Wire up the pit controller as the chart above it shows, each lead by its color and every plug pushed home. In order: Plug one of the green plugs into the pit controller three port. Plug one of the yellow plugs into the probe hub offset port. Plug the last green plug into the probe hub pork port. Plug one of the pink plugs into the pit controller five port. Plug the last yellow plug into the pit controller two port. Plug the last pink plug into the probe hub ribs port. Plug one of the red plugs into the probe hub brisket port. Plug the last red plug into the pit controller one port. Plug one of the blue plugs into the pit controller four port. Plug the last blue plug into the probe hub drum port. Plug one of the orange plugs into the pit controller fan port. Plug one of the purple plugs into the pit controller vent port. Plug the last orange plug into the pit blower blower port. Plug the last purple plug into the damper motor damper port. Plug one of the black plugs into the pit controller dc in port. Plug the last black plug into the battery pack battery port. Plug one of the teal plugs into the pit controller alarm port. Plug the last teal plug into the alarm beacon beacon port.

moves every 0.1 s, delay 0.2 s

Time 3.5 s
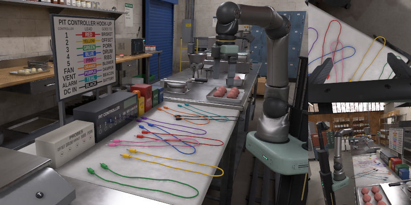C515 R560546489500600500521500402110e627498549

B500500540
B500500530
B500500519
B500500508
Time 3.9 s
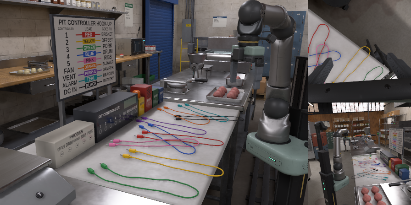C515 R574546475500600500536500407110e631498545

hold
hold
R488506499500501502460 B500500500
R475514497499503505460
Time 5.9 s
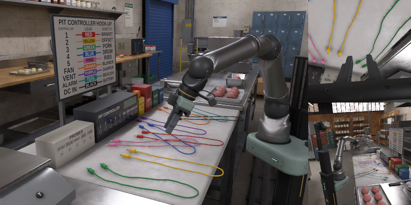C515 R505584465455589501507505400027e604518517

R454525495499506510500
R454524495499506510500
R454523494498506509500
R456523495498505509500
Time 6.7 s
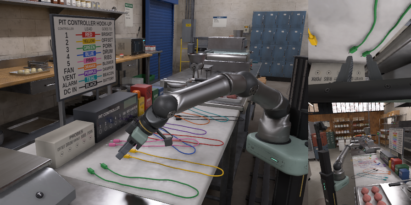C515 R466605461435575508489501401027e581553504

hold
hold
hold
hold
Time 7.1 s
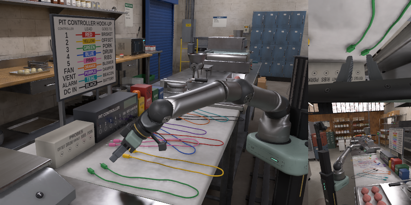C515 R463607460433573508487500401027e578558504

R500500499
hold
R500501499500501500500
R500500500
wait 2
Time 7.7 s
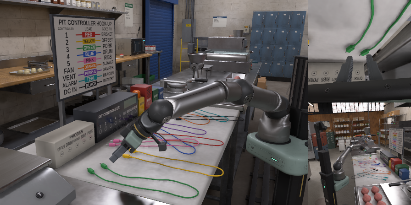C515 R463607460433573509487500401027e578559504

R496510500
R492519500500499501500
R492523500
R496520500
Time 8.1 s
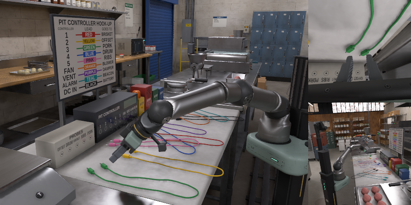C515 R462608460433573509487500401027e577560504

R497515499500500500500
R499510500
R500504500
hold
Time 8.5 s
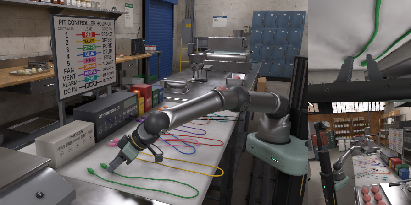C515 R459617460432573509487500401027e575566504

R500500500500500500474
hold
hold
hold
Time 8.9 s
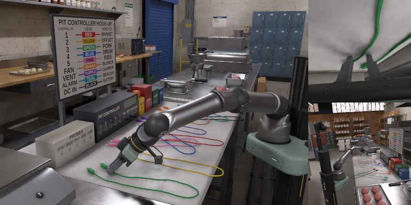C515 R459618460432573509487500401015e575567504

hold
hold
R508499503
R517499507500500499500
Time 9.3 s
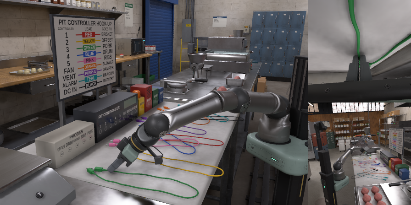C515 R459618460432573509487500401002e575566504

R523498509
R523500510
R524499510
R522499510
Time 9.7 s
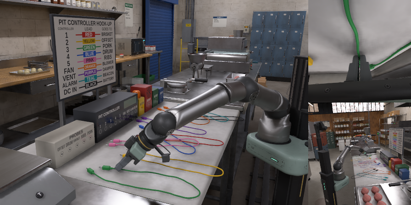C515 R467618463432573508488500401002e582555502

R517500507
R511501504500501500524
R505501503
hold
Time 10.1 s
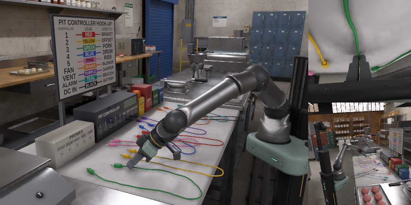C515 R476617467432573508487500401002e591545501

hold
hold
hold
R502488499
R504477499
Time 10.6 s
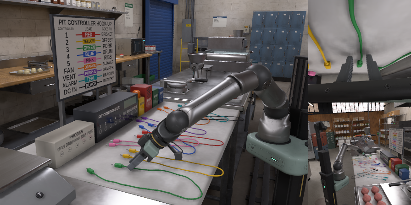C515 R476618467432573509487500401026e592544500

R502474502500504499500
R498479506500510498500
R493487509500514498500
R491495510499515499500
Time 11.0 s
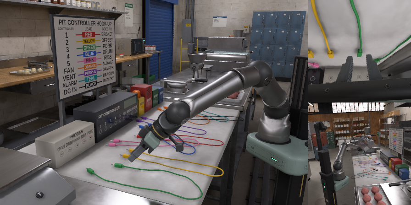C515 R477609468434574512482500402026e593541501

R491501510500515498500
R492501509500515498500
R493501507500512499500
R495500505499508499500
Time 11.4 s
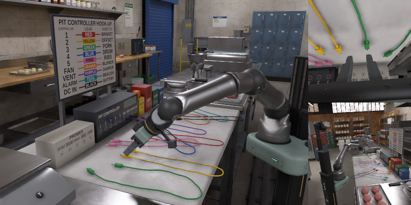C515 R474606472440576526460500408026e588548501

R498500503
R499501501500501500500
hold
hold
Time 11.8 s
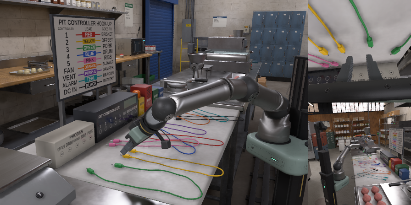C515 R472607474444577531451500413026e582555502

hold
hold
R495502497500495500500
R490504493500491500500
R487508491500488500500
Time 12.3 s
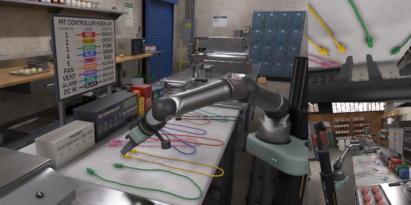C515 R472607473444577531452500412026e582555502

R487512490500487500500
R492518494500492501500
R497521497500497501500
R499517498500499500500
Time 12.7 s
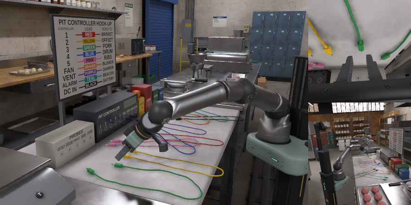C515 R466611470439577521467500405026e580557503

R499511500
R500505500
hold
hold
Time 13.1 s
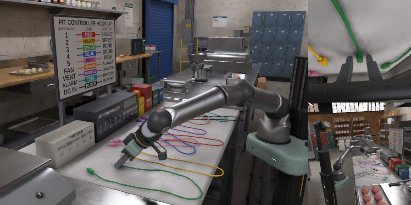C515 R466618469439577520469500405026e579560502

R500500501500500500474
hold
hold
hold
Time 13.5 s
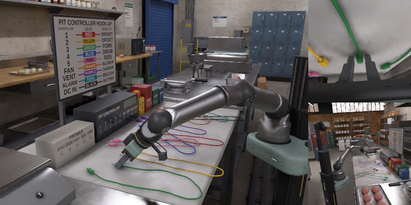C515 R466618469439576520469500405012e579560502

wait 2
R499488505
R499475512
R499465521500501500500
R498463528500502500500
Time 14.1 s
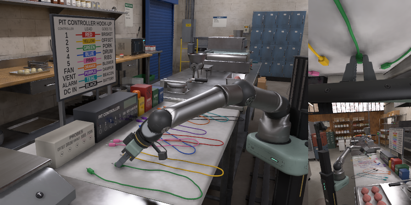C515 R466616470439576520469500405012e580558503

R496470538500502500500
R496482546500502500500
R495493551500502500500
R495498551500502500500
